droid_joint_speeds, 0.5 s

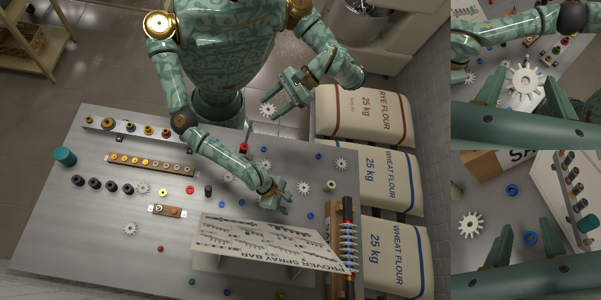R joints 79 3 -67 49 -126 54 -28, 708 54 60, 44 54 -71, 78 -62 1, 38. L joints 84 28 -41 114 -121 106 -34, 454 21 323, 11 -70 -70, -99 -15 -1, 55. Torso joints 255. Base. Camera 850 -275 1029, -38 17 -91, 27 96 6

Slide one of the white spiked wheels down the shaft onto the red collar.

[-0.11, -0.05, 0.01, -0.14, 0.04, -0.14, -0.09, 0.66, 0.05, -0.22, -0.15, -0.13, -0.13, -0.10, 0.10, 0.59, 0.000, 0.000, 0.000, 0.000]
